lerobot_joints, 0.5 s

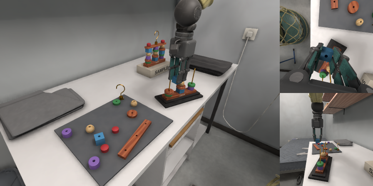R joints 137 33 34 125 -65 -51 -4, 596 -156 947, 0 1 -100, 92 -39 -1, 29. Torso joints 612. Camera 457 412 1204, 41 -75 -52, -87 -49 1
{"j1.pos": 137.2, "j2.pos": 32.7, "j3.pos": 34.4, "j4.pos": 124.5, "j5.pos": -65.5, "j6.pos": -50.9, "j7.pos": -3.7, "grip.pos": 26, "t1.pos": 611.5}

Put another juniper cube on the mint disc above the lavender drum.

{"j1.pos": 147.9, "j2.pos": 44.9, "j3.pos": 24.4, "j4.pos": 128.1, "j5.pos": -66.5, "j6.pos": -56.3, "j7.pos": -4.0, "grip.pos": 14, "t1.pos": 611.9}
